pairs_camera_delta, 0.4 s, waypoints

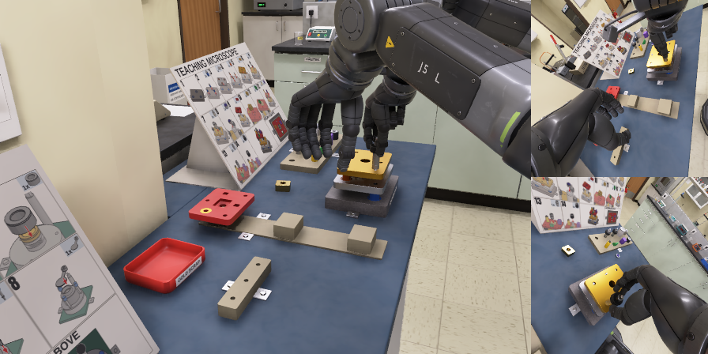R 215 -60 899, 3 92 39, -6 -39 92, 25, tips 15 26 124, 24 67 125, 6 67 126, -10 43 56, -22 42 51. L 95 -31 662, 2 92 40, 39 36 -85, 36, tips 15 -21 124, 21 -72 125, 4 -72 125, -13 -73 121, -27 -75 109. Base. Camera 439, -2 -92 -40

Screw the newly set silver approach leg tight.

R: position x=-1 y=+0 z=+1 rotation rx=-1.1 ry=-45.4 rz=-19.2 grip=+5 thumb thumb_x=+0 thumb_y=-3 thumb_z=+0 index index_x=+0 index_y=+2 index_z=+0 middle middle_x=+1 middle_y=+2 middle_z=+0 ring ring_x=+0 ring_y=-2 ring_z=+5 little little_x=+1 little_y=-3 little_z=+8 | L: position x=+0 y=+0 z=+0 rotation rx=-0.1 ry=+0.0 rz=+0.0 grip=-1 thumb thumb_x=+0 thumb_y=+0 thumb_z=+0 index index_x=+0 index_y=+0 index_z=+0 middle middle_x=+0 middle_y=+0 middle_z=+0 ring ring_x=+0 ring_y=+0 ring_z=+0 little little_x=+0 little_y=+0 little_z=+0 | base forward=+0 left=+0 turn_left=+0.0
